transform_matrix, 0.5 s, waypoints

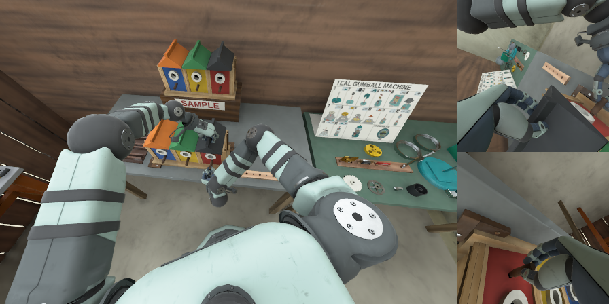R 457 -62 829, 93 -37 -6, 20 62 -76, 6, tips 13 35 103, 20 52 105, 5 55 105, -8 34 54. L 520 -86 979, 16 -9 -98, 45 89 -1, 16, tips 12 -25 105, 20 -54 106, 5 -54 105, -8 -34 56. Base. Camera 114 -24 1518, 50 -19 -85, -35 -94 0
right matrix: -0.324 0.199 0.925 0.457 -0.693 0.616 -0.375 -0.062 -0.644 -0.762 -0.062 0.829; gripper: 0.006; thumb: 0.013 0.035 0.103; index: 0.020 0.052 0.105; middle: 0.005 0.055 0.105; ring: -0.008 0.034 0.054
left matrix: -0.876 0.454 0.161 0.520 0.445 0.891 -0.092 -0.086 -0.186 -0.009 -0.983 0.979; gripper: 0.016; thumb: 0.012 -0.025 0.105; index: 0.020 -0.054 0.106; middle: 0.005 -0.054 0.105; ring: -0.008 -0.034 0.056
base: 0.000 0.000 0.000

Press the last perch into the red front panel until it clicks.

right matrix: -0.318 0.193 0.928 0.464 -0.696 0.618 -0.367 -0.064 -0.644 -0.762 -0.063 0.828; gripper: 0.000; thumb: 0.013 0.043 0.100; index: 0.019 0.049 0.104; middle: 0.005 0.050 0.104; ring: -0.008 0.034 0.055
left matrix: -0.878 0.453 0.157 0.520 0.446 0.891 -0.080 -0.084 -0.176 0.000 -0.984 0.967; gripper: 0.001; thumb: 0.014 -0.029 0.103; index: 0.021 -0.050 0.105
